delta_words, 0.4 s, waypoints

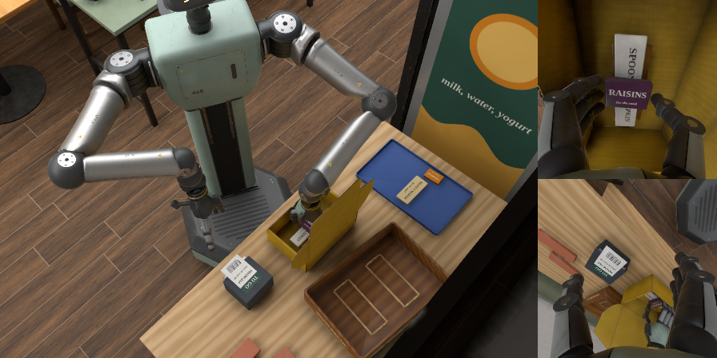R -248 1445 707, 17 95 -26, -1 26 97, 126, tips 0 -75 145, 23 74 147, 0 74 147, -23 74 147. L 55 1598 783, 0 100 0, 71 0 -71, 70, tips 0 45 145, 23 -43 147, 0 -43 147, -23 -42 147. Base. Camera 1646, -4 85 52, 100 5 0

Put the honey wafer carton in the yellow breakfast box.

R right 0 tipaway 0i500500500m500500500r500500500 L right 1 up 16 away 1 open 3t500501500i500499500m500499500r500498500 B500500500
